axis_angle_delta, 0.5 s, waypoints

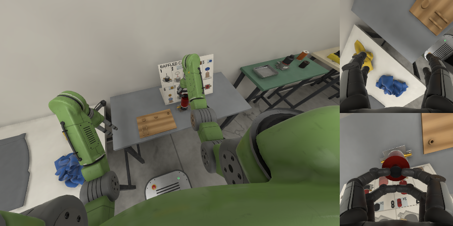R 591 -290 129, 1 0 -100, 23 97 0, 19, tips 20 -18 131, 18 17 131, -18 6 126, -18 -6 126. L 483 235 196, 26 3 -97, -76 -61 -22, 126, tips 18 74 147, 18 -74 147, -18 -74 147, -18 74 147. Base. Head -17 57. Camera 100 -21 751, 51 -16 -84, -30 -95 0

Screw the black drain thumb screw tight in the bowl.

right position: -0.8 -1.2 -0.2; rotation: 0.00 0.01 -1.00 41.9; gripper: 0.5; thumb: -0.1 1.9 -1.2; index: 0.0 -3.0 -2.1; middle: 0.0 -1.6 -1.2; ring: 0.0 1.6 -1.2
left position: 0.0 0.0 0.0
base: 0.0 0.0 0.0
